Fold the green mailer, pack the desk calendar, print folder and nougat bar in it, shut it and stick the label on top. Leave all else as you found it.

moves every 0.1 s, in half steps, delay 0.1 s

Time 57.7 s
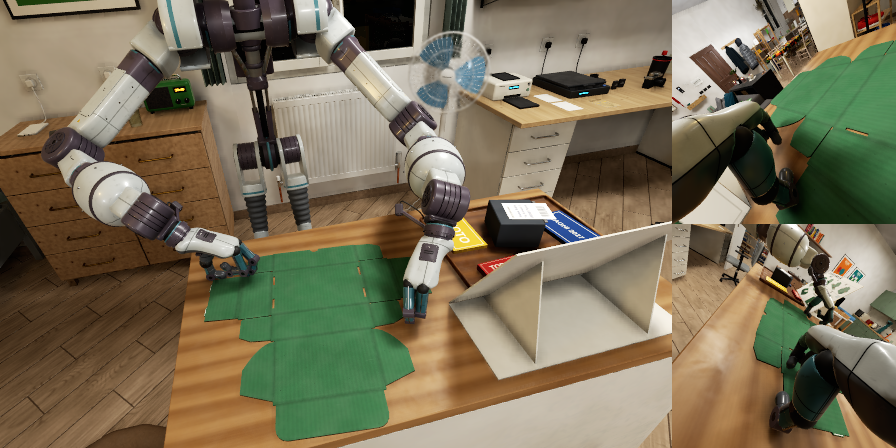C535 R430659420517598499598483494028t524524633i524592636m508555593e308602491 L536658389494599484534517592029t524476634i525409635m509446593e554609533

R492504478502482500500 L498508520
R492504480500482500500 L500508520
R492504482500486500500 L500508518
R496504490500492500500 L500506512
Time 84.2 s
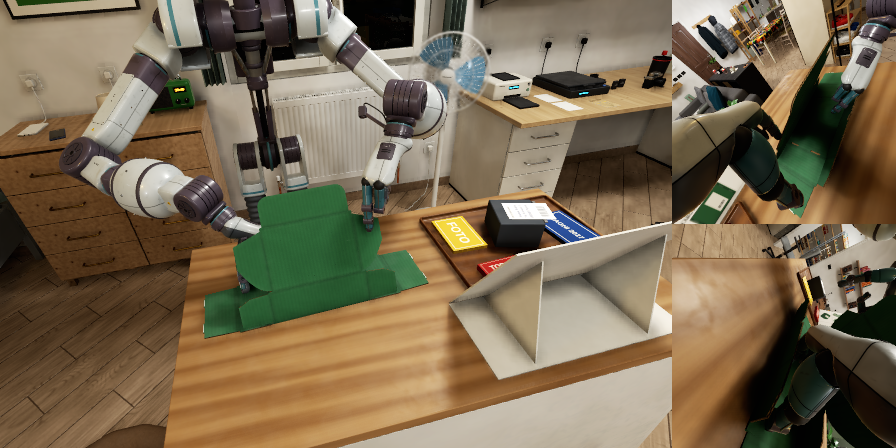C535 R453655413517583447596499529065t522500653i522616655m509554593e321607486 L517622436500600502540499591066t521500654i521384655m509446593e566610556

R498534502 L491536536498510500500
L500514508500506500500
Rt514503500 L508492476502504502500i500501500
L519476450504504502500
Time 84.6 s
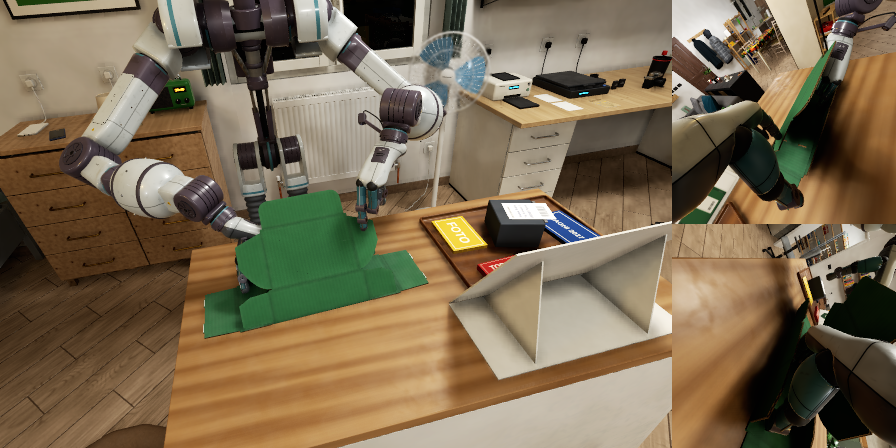C535 R453655413517583447596499529065t521499653i522616654m509554593e321607486 L517625440500600500545500589065t521500654i521384655m509446593e567610561

R498536502 L525462428506506502500
L531460414508506502500
L537470405508506502500
Ri504499501 L542484403506506500500
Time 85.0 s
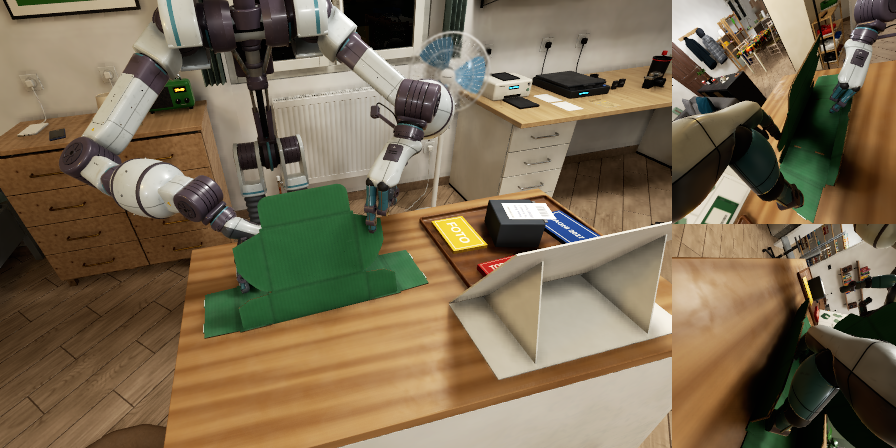C535 R453655413517583447596499529065t521499653i522617654m509554593e321607486 L522617426499600504548497588065t521500654i521384655m509446593e565606548

Rt514504501 L541492407502506500500i500500499
L545504413500506500500
L551518417496506498500
L555530425492504498500
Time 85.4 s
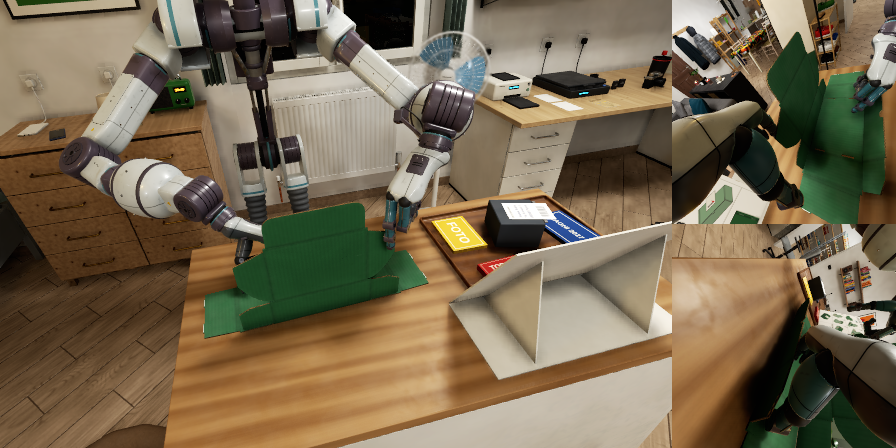C535 R453655413517583447596499529065t521499653i521616655m509554593e321607486 L533617406498600506553496585065t521500654i521384654m509446593e559598528

Ri504499501 L559540439488504496500i500500501
L557544457488506496500
L546538471488506496500
L532528483
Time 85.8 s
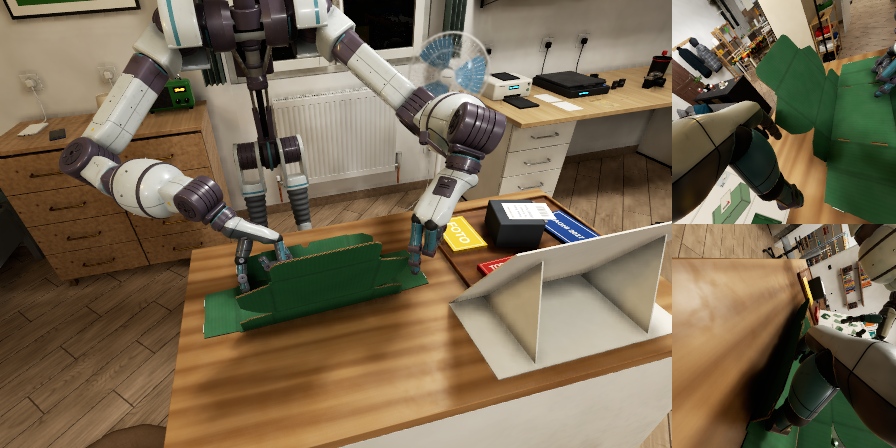C535 R453655413517583447596499529065t521499653i521616655m509554593e321607486 L543623397499600500556500583065t521500654i521384655m509446593e557597525

L516516490496500498500
R498536500 L504508494498500498500
hold
Rt515504501
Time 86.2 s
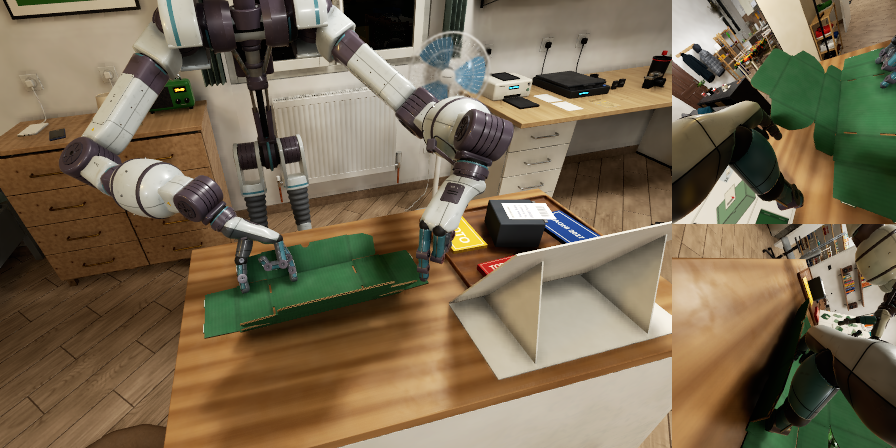C535 R453655413517583447596499530065t521499653i521616655m509554593e321607486 L545625395501600497557502582065t521500654i521384655m509446593e557597525

hold
hold
Rt515504501 L502504494500500500500
L502504492
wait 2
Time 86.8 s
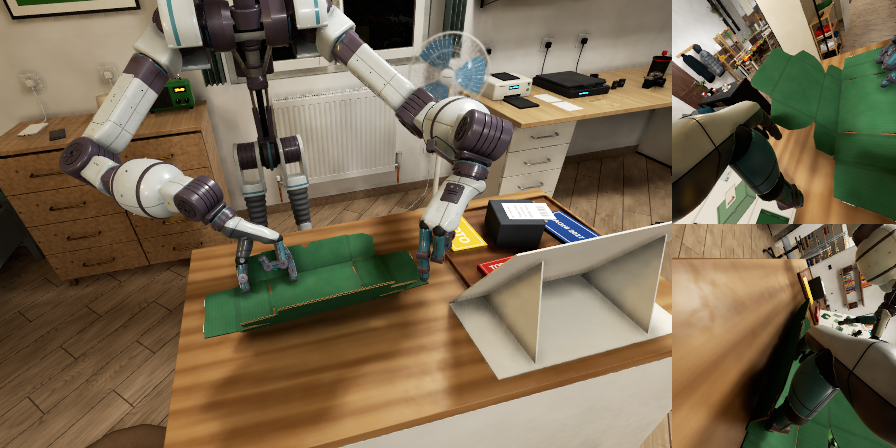C535 R453655413517583447596500529065t521500654i521616655m509554593e321607486 L546625395501600496557502582065t521500654i521384655m509446593e557597525

hold
L496520506
Rt514504500 L490538518502502498500
Ri505499500 L484562530502504496500
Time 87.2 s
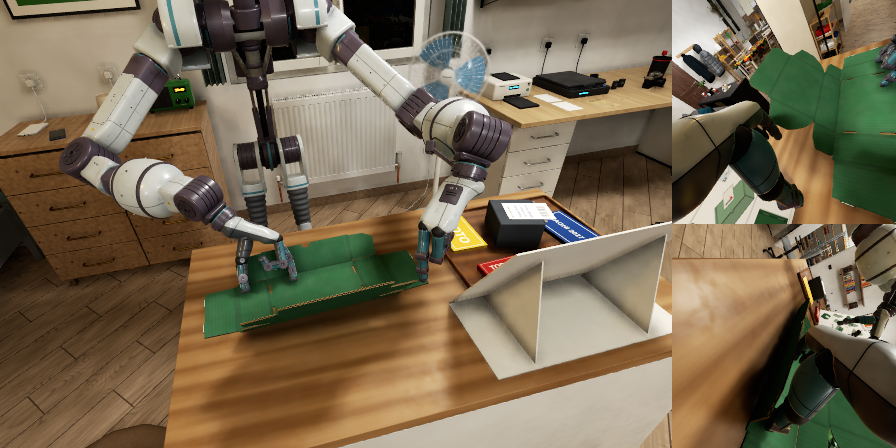C535 R453655413517583447596500529065t521500653i521616655m509554593e321607486 L544629397502600497557502582065t521500654i521384655m509446593e557599527

L478574532
L476586522500502498500
L476584506
L478568502
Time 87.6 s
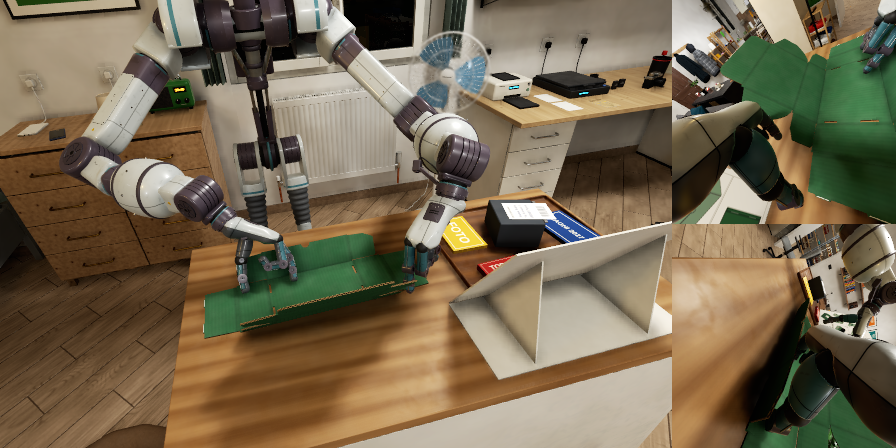C535 R453655413517583447596500529065t521499653i521616654m509554593e321607486 L540642402504600497559501581065t521500654i521384655m509446593e557605533

Rt513505501 L478548510502500500500
L476522532
L469504550500500500500i501500500
L457490553496500500500i501500500
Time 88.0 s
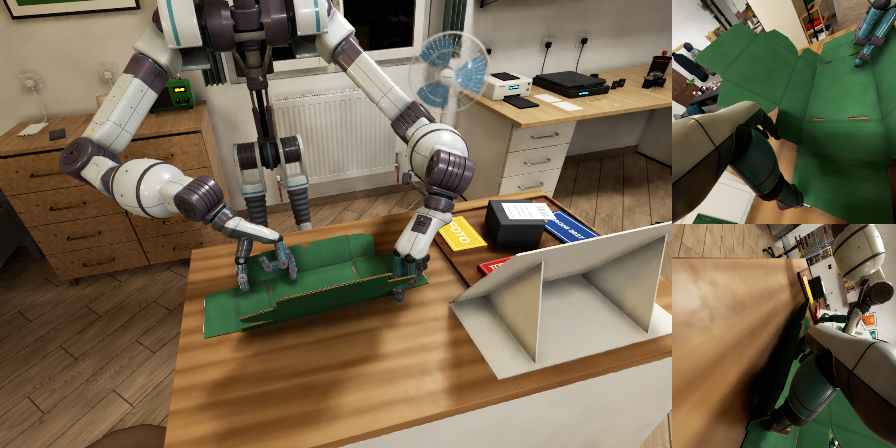C535 R453655413517583447596500529065t521499653i522617654m509554593e321607486 L534649408504600497558500581065t521500654i521384655m509446593e556611540

Ri504498502 L443478545494500498500
L430480523494502498500i501499500
Rt512505501 L422488501494502498500
Rt512505501 L422506475492502498500
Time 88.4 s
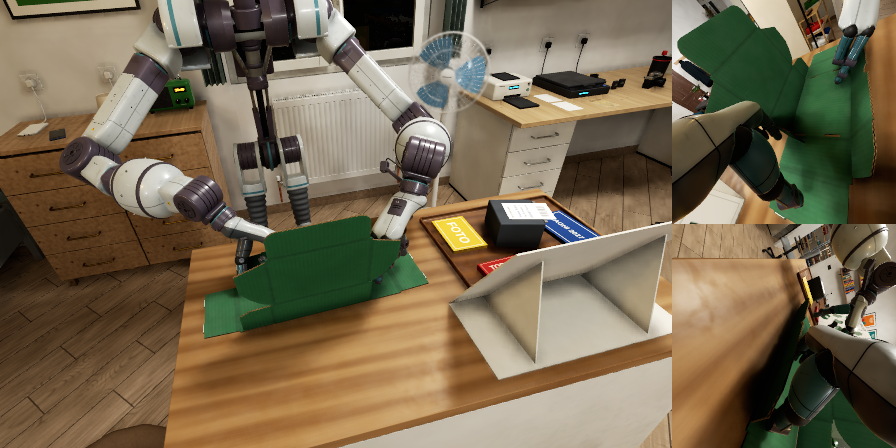C535 R453655413517583447596499529065t521500653i521616655m509554593e321607486 L523645415505600492558503581065t521500654i521385655m509446593e557614546

L433516459492500498500
L453520455494500498500i501498500
Ri505499500 L475514466
L496498488
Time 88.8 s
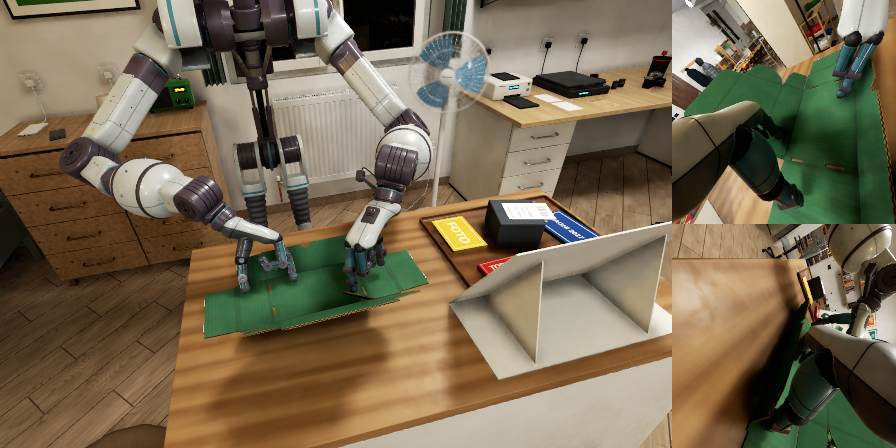C535 R453655413517583447596499529065t521500653i521616655m509554593e321607486 L511647407507599487558506581065t521500654i522384655m509446593e551617541

L512476510502500502500
Rt512505501 L528452516504500502500i499499499
L536442515504502502500
L536446517506508500500
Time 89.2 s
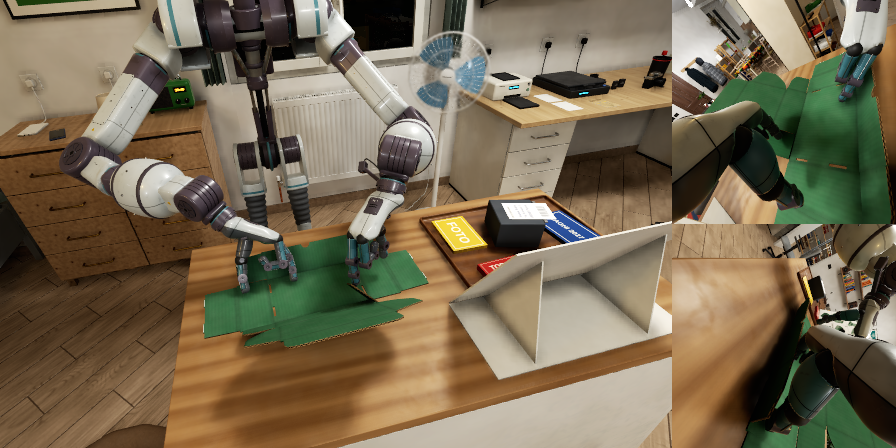C535 R453655413517583447596499529065t521500653i521617654m509554593e321607486 L514638410506599488559506581066t521500654i522384654m509446593e554614541

L532460522508514500500i500500501
Ri505498501 L525476536510524498500i500501501
Rt511505501 L517492548512532496500i500501500
L515500556512536496500
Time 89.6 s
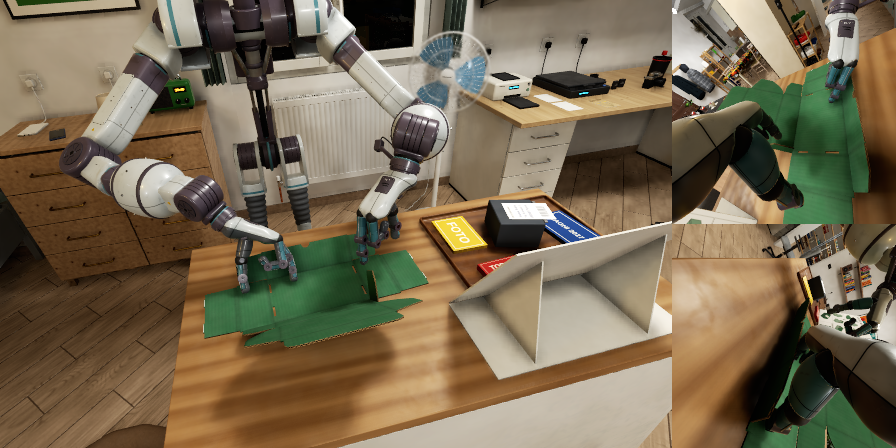C535 R453655413516583447596499529065t521500653i521617654m509554593e321607486 L519632417507599492569501573066t521500654i521384655m509446593e559610542

L513500558512536496500
L515500558514536496500
L515500558514538496500
L513502558514538496500
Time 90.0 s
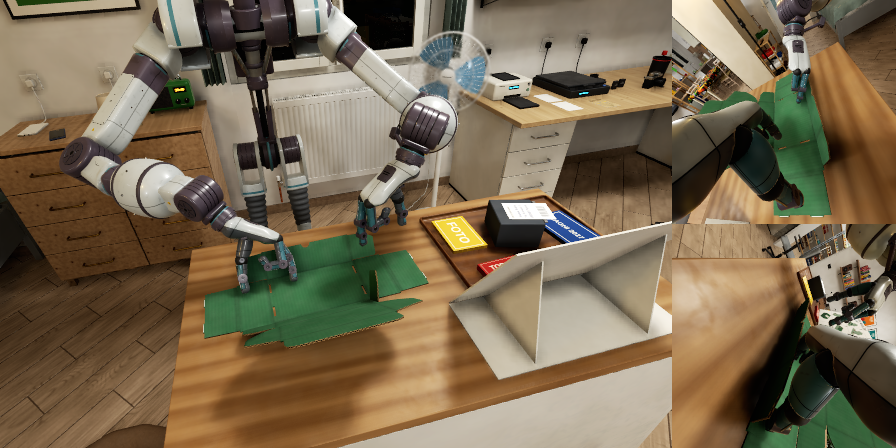C535 R453655413517583447596499529065t521500653i521617654m509554593e321607486 L522631430509600497585494553066t521500654i521384654m509446593e564606546

Ri505497502 L513504558512536496500
L521510562510528498500
L527518564510520498500
L529532560508512500500
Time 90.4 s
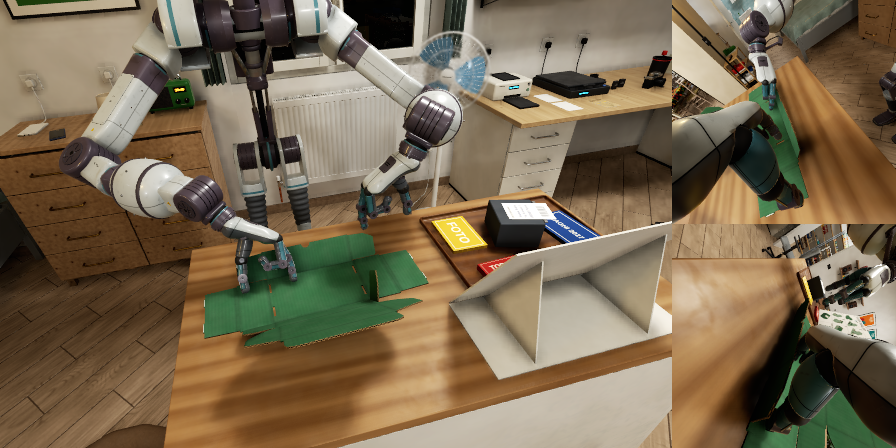C535 R453655413517583447596499529065t521500653i521616655m509554593e321607486 L526632446512599502595488530066t521500654i521384654m509446593e570602553

L523542548
Rt511505500i505497500 L510562528
L496572506
L486574494
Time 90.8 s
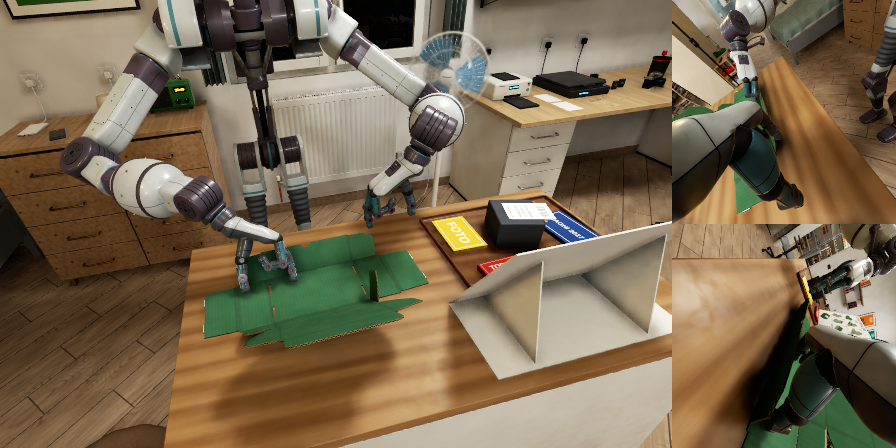C535 R453655413517583447596499529065t521499653i521616655m509554593e321607486 L528641453511599503595488528066t521500654i521384654m509446593e572603560

L488564486
Rt511506501 L496542472
L503522452
L503508428
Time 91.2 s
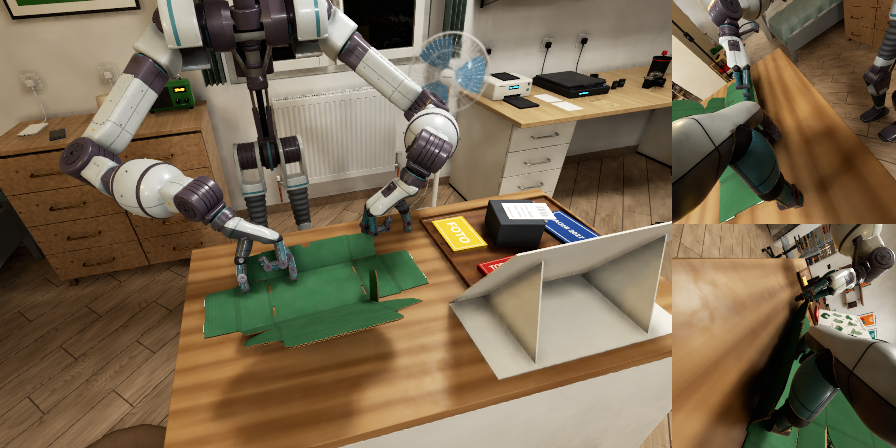C535 R453655413517583447596499529065t521499653i521617654m509554593e321607486 L527651449511599503595488528066t521500654i521384654m509446593e569608559

L497508416
Rt510506502 L477516414
R500540504t508508502 L453520419i494493499
Rt506510502i504500501 L427526437i491488498
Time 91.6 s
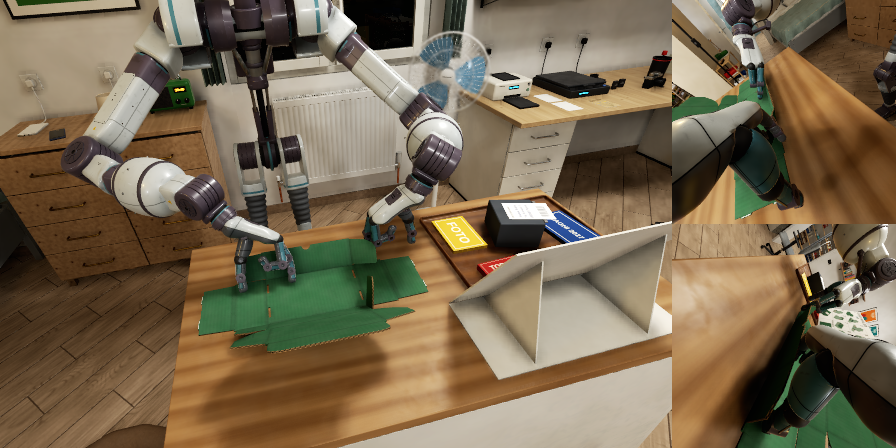C535 R453654413514584448597500526067t525496653i522612655m509554593e322607486 L526648435508600500596492526059t521500654i529395657m510447592e563607547

Rt505512502i504503501 L407534461i489483496
R500538502t506514502i506505501 L412520489i493490497
R500534498i507505501 L432494509i497490497
R502530498t506512501i507504500 L462500513i499495498
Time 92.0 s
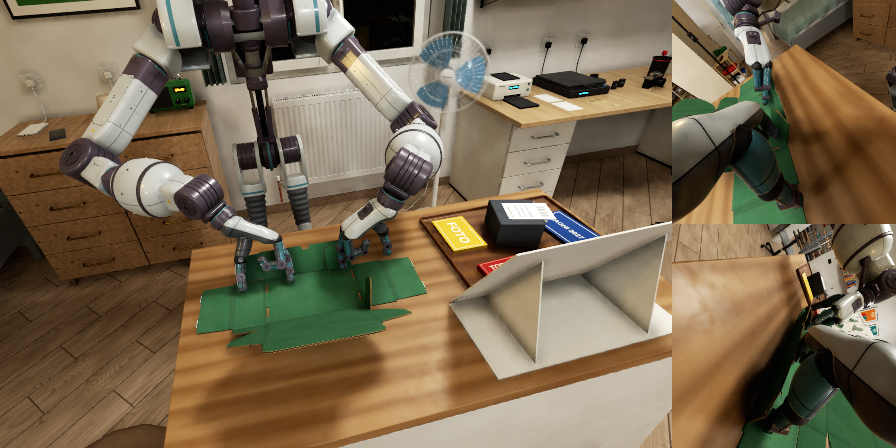C535 R452655413514584447597500526065t523498653i520614655m509554593e321608486 L508652429510599503596489527067t521500654i518380654m509446593e555611537

Ri507504500 L494502502i500498499
Rt506511501 L526504486
Ri506504500 L550504479i501500500
R506534502t505511501 L570506487i502502501
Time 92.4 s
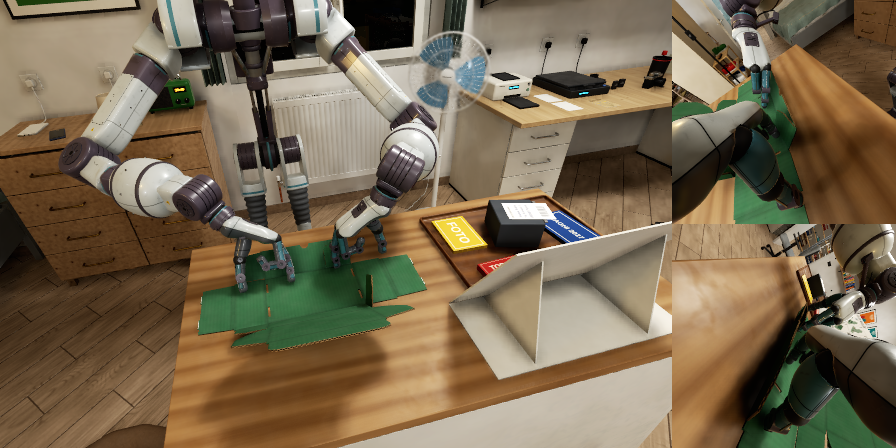C535 R452654413515584447596500527064t523500653i522615655m509554593e320607486 L509651429512599503595488528068t521501653i518378653m509446593e555611538

R506536502 L578506499i502503501
Rt504511501 L582502503498500504500i502504502
Ri505504499 L580496499498500510500
Rt504511501i505505499 L570496495498500512500i501503501
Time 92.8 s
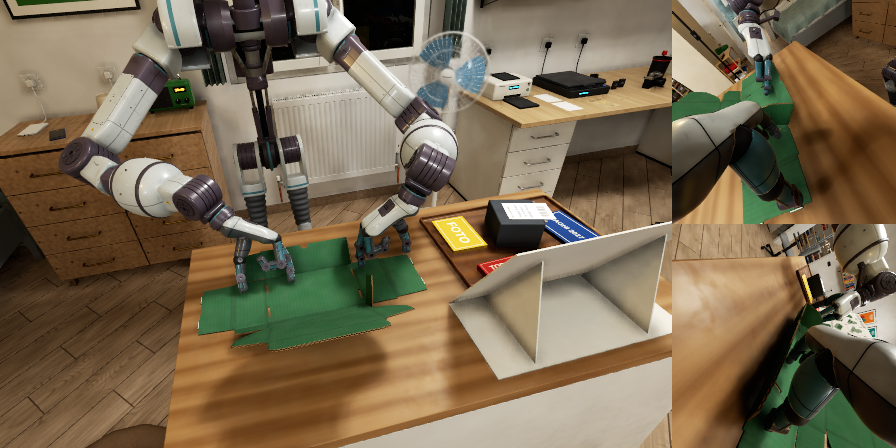C535 R452654413515583447596499527064t523499653i522615655m509554593e320607486 L525651430509600502596490528067t521501653i521382654m509446593e559608540

Rt504511501 L554498493498500510500
Rt504511501i504505500 L532502495
Rt504511501
Ri504506500
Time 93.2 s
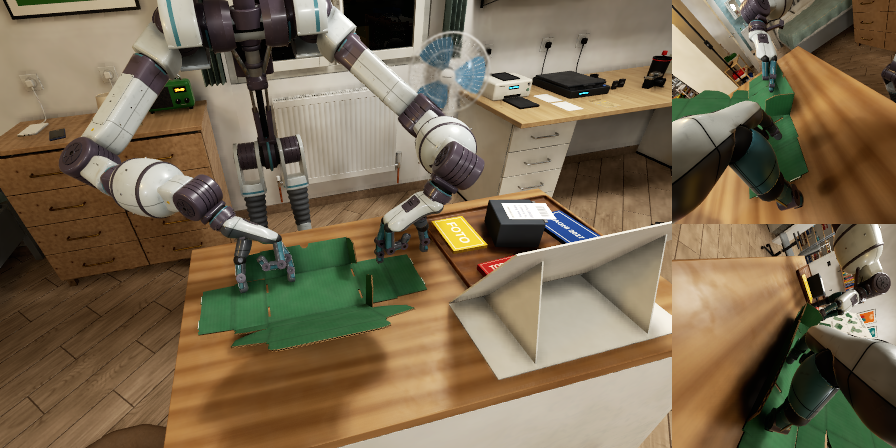C535 R452655413515583447596499527064t522500653i522615654m509554593e320607486 L534649429503600500596497528066t521501653i521384655m509446593e562606542

hold
R506532500
R508520500 L504506494500500502500t500496500i500504500
R508506498506496502500t504510501 L506508492t500492500i500507500
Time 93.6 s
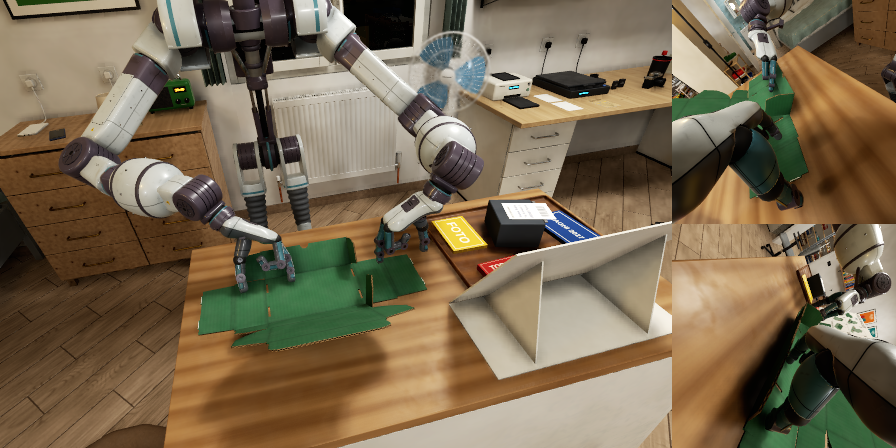C535 R452655413515584447596500527063t521502653i522618654m509554593e320607486 L534649429503600500596497528064t521500654i521385655m509446593e562606541

R512498492510496502500t504508501 L508506490500498504500t500490500i500510500
R516494484514498504500t504505500 L508504490500498504500t500491499i500510496
R520492476522500506500t502501500i499499500 L510506492500498506500t501491493i501510490
R524494470528500508500t498494500i496496501 L512510492500498506500t502490487i502509486
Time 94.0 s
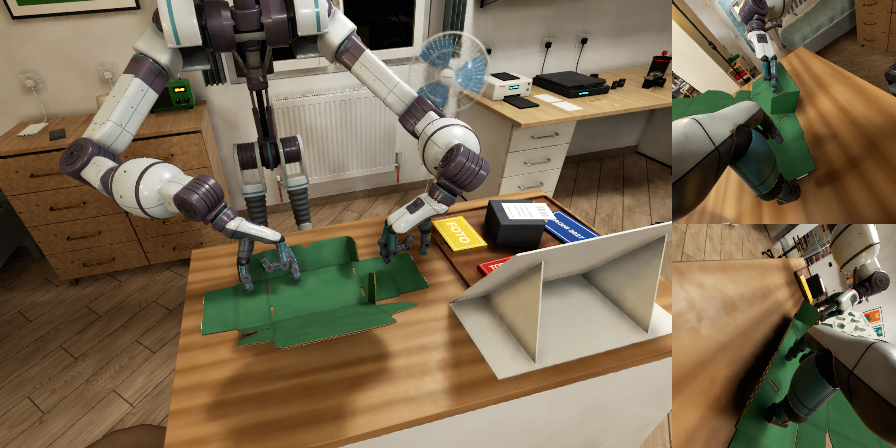C535 R455653411513589456596500528058t525509654i525621654m509554593e326605481 L536649427500600500596500529044t522487652i522400650m509446593e561606540

R527496466530500508500t496492499i496496500 L514514490498498506500t502491484i503508485
R529498464530500508500t497493499 L514514488498498506500i501503492
R529498466530500508500 L514514490498498506500t500496493i500501498
R526500468528500508500 L512510490498498506500t500497496i500501498
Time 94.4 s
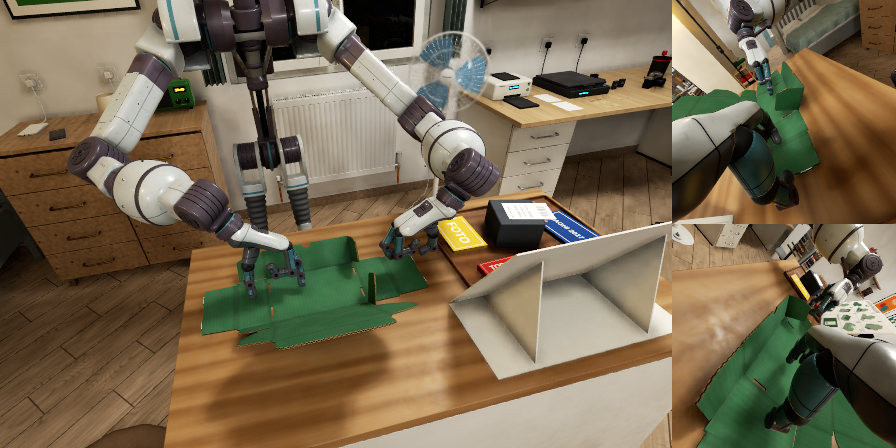C535 R460652405509596473596499529063t522501653i522616654m509554593e336603474 L538650424496600498595504530031t524478636i524407637m509446593e560606539

R518508476522502506500 L508510492500498506500t501498497
R512518486514502506500 L508510494500500504500
R504528494 L506510496500500504500
R500530500502500500500 L504506496
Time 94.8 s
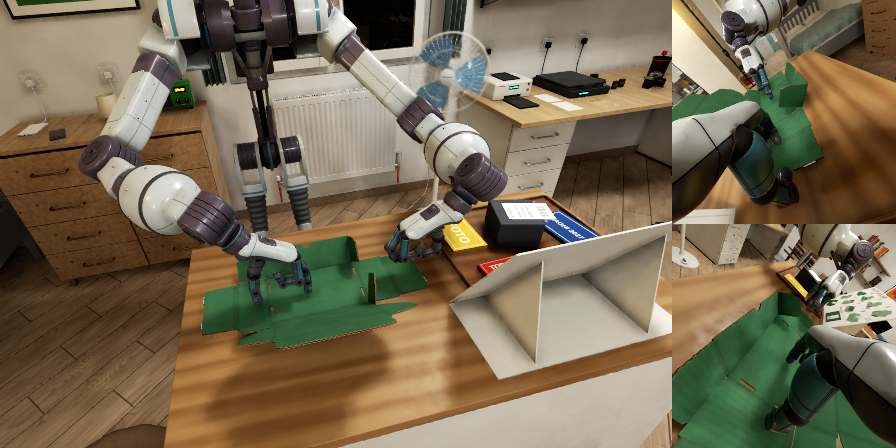C535 R464653401504599486596500529064t522500653i522616654m509554593e348600468 L540651423493600497595508530028t525475633i525408635m509446593e559606538

R498524502 Lt499500501
L500504500
Rt500499500
hold
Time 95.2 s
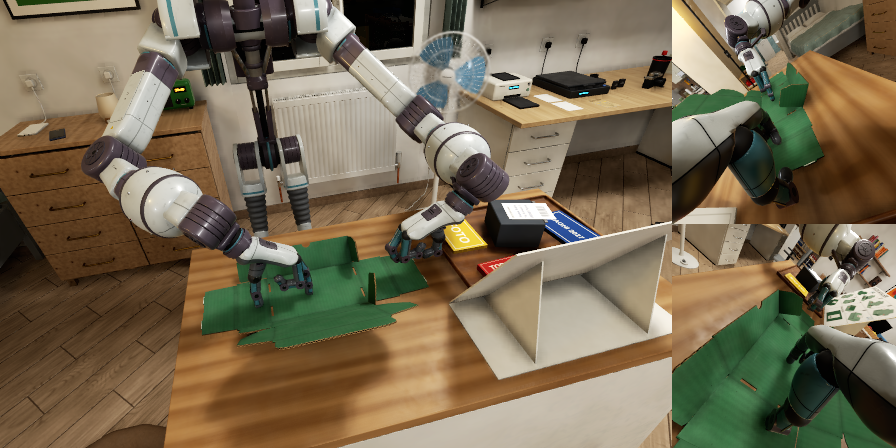C535 R464654401505599486596499528065t521500653i521616654m509554593e350601468 L540651422492600497595509531028t524475634i525408635m509446593e559606537

hold
Ri501500501
L500502500
Rt501500501 L500500500
Ri501501500
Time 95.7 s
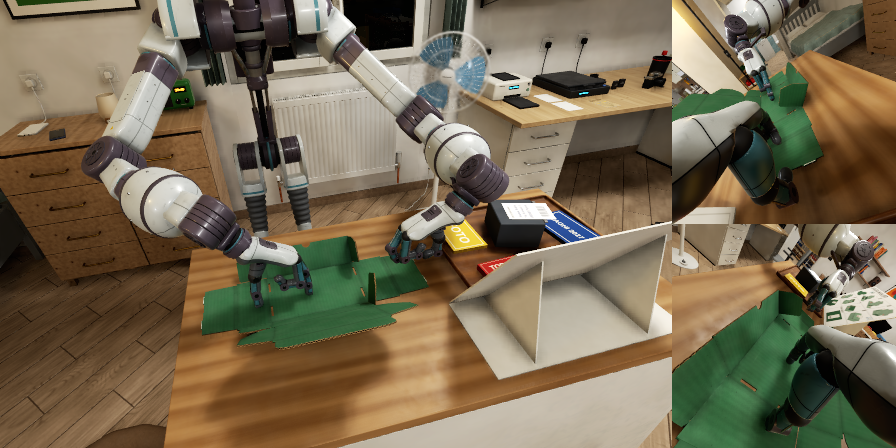C535 R464654402505599487596499528065t521500653i521615655m509554593e350601468 L540652423492600497595509531028t524475634i525408635m509446593e559606537

Rt502500500
hold
L500502498
R498520500i502502500
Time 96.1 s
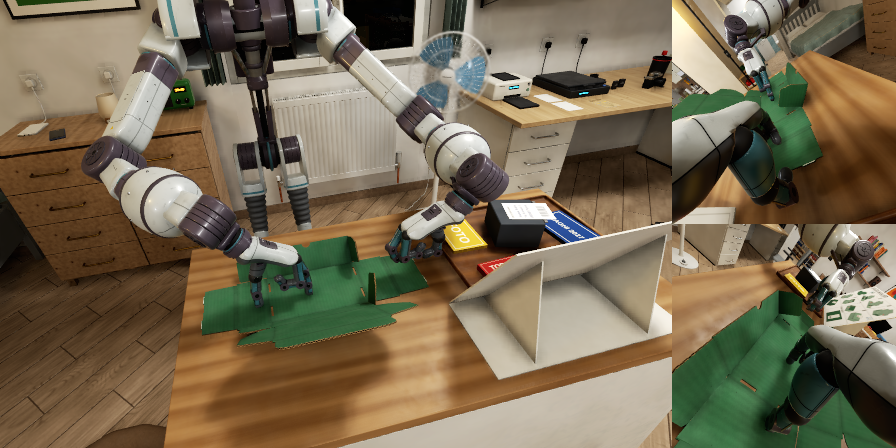C535 R464654402505599487596499528064t521500653i521616655m509554593e350601468 L540651423492600497595509531028t524475634i525408635m509446593e559606538

R498526500
R498530500
R498532500t502500500
R498534500
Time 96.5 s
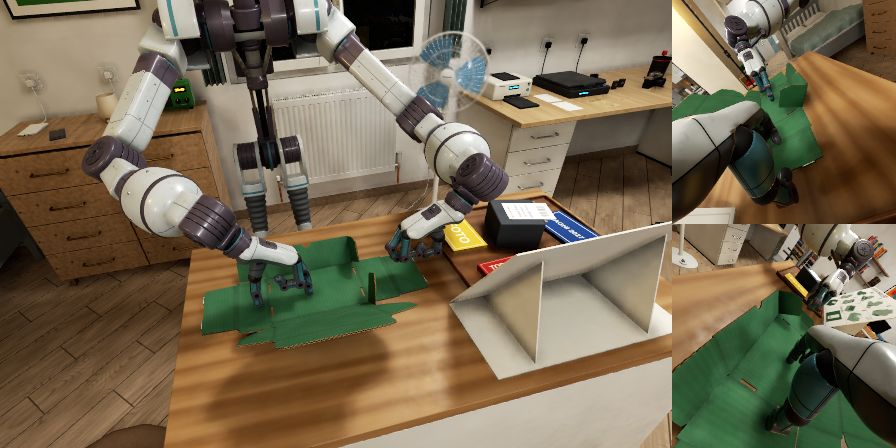C535 R464654402506599486596499528065t521500653i521616655m509554593e350601468 L540651423492600497595509531028t524475634i525408635m509446593e559606538

hold
Rt503500501
Ri502503499
hold
L502508492
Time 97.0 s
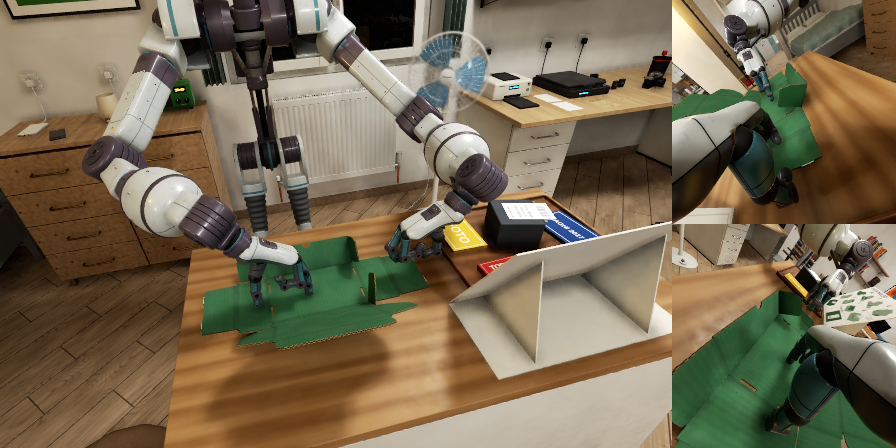C535 R464654402505599486596499528065t521499653i521615655m509554593e350601468 L540652423492600497595509531028t524475634i525408635m509446593e559606538

R496534500 L498522486500502500500
L496534482500506500500
Rt504500500 L496536480500506500500
L498528482500504500500
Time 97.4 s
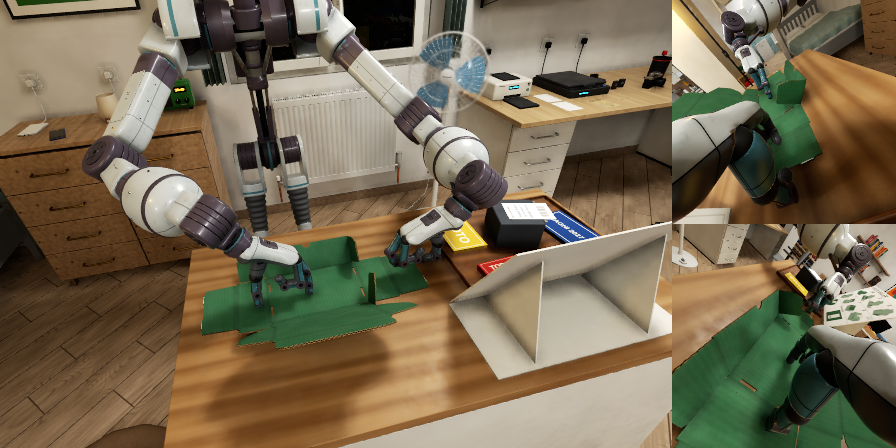C535 R464654402505599486596499528065t520500654i521616654m509554593e350601468 L540657421492600498596509528028t524475634i525408635m509446593e556607534

Rt504500500
Ri503503501
L500502496
Rt505500500
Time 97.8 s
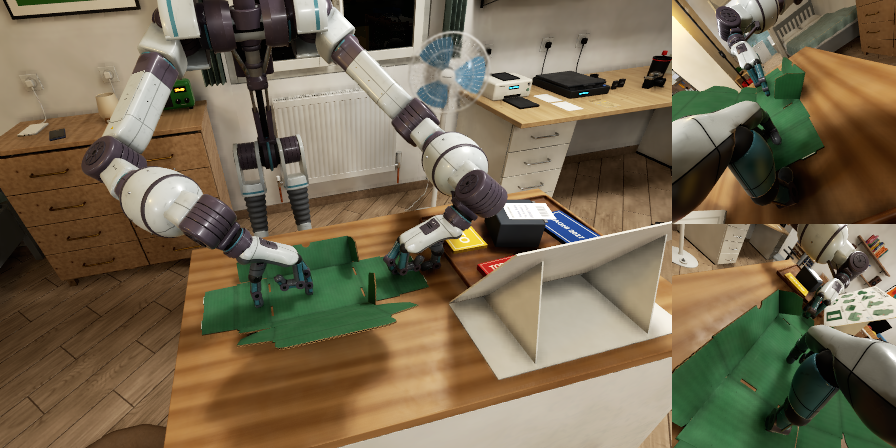C535 R464654401505599486596499528065t521500653i521616654m509554593e350601468 L539659420492600498596509527028t524475634i525408635m509446593e555607533

hold
hold
L502502494
hold
L502502494
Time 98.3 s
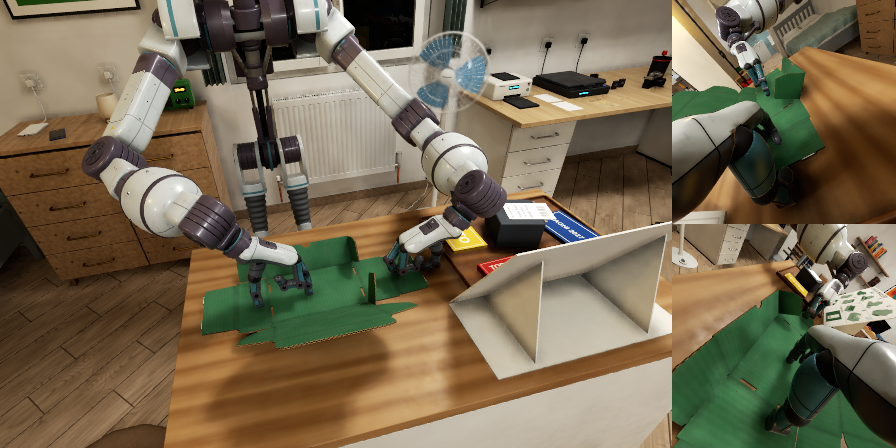C535 R464654401506599486596499528065t521500653i521616655m509554593e350601468 L539659420492600497596509527028t524475634i525408635m509446593e555607533

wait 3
L502506496
hold
Ri502503499 L500508496
L500508496
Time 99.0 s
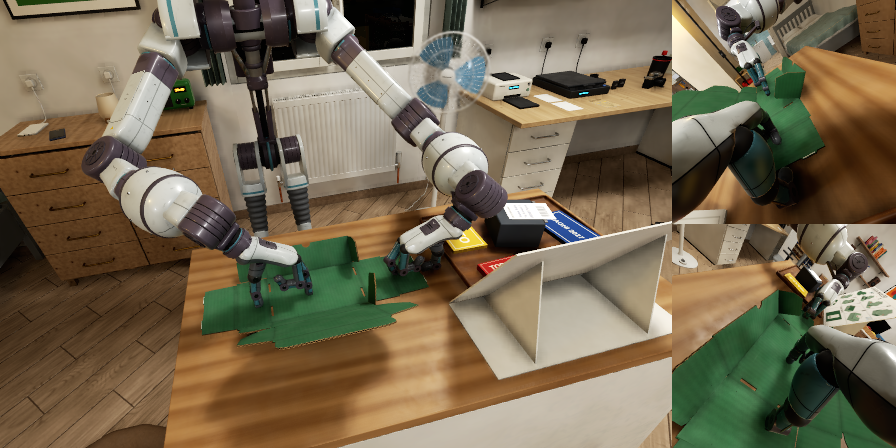C535 R464654401506599486596499528065t521500653i521616655m509554593e350601468 L539659420492600497596509527028t524475634i525408635m509446593e555607533

Rt505500501 L500508496
R498536502i502503500
Rt505500501 Lt500501500
hold
hold
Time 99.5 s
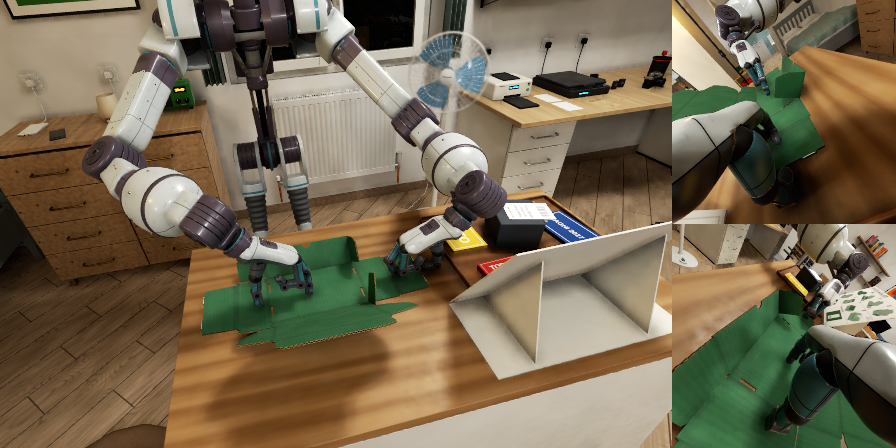C535 R464654401505599486596499528065t521500654i521616654m509554593e350601468 L539659420492600497596508527028t524475633i525408635m509446593e555607533

hold
L498506496
L494506494
L492506494t501500501
L490506494
L490506494
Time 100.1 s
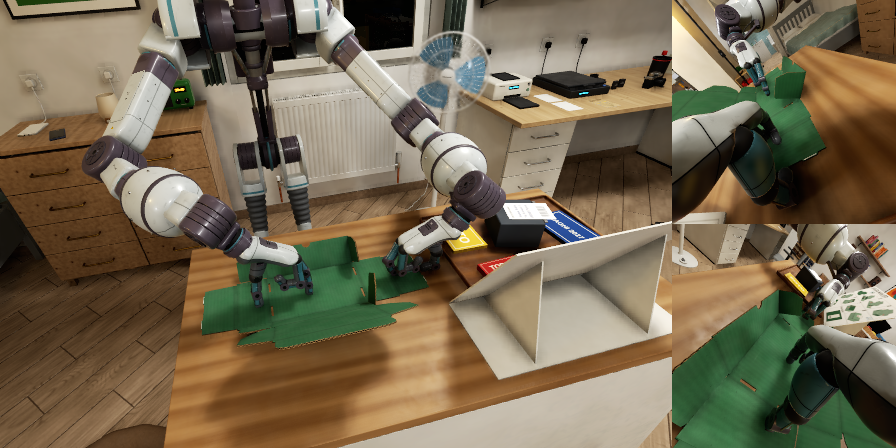C535 R464654401505599486596499528065t521500654i521616654m509554593e350601468 L538659419492600497596508527028t524476633i525408635m509446593e555607532

Rt505499500 L490506494
Ri502504501 L492506494
hold
Lt500499499
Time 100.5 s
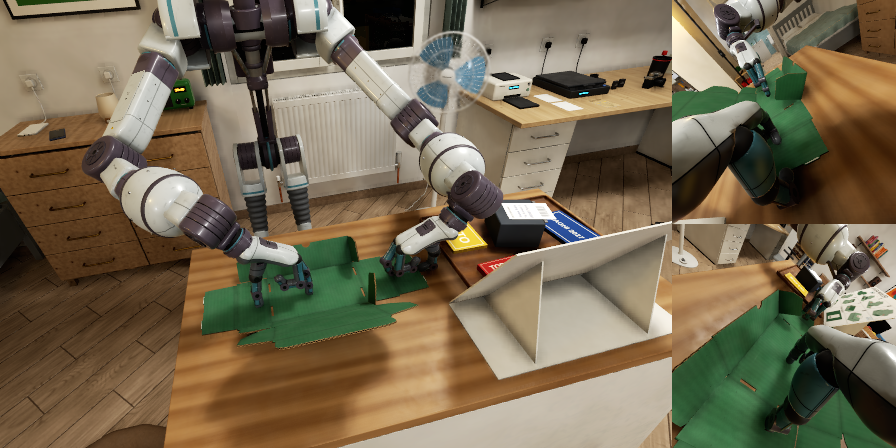C535 R464654401506599486596499528064t521500654i521615655m509554593e350601468 L537659419492600497596508527029t525476634i525408635m509446593e554607532

Ri502505499 L496506496
Rt505500500
R496536500
Ri502503499 Lt499498499
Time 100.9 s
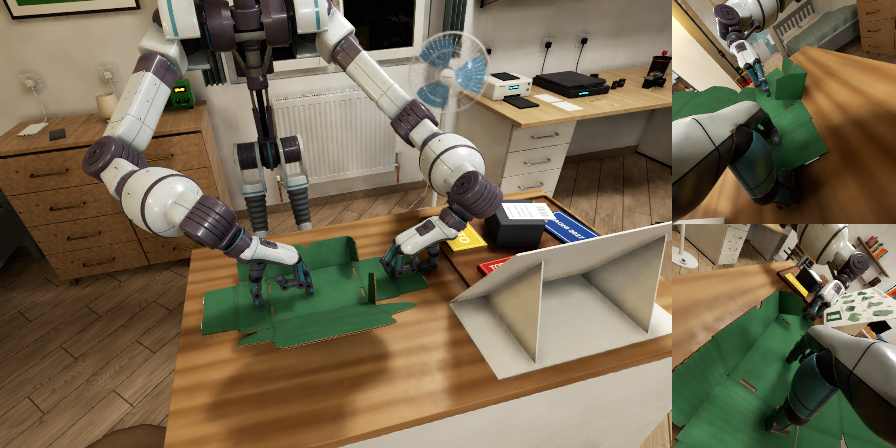C535 R464654401505599486596499529066t521499653i521617655m509554593e350601468 L537659419492600497596508527029t525476634i525408635m509446593e554607532

hold
R496536500502500502500i502502499
Ri502501500 L498498494
Rt505501500 L494488494t500497499
L488474494
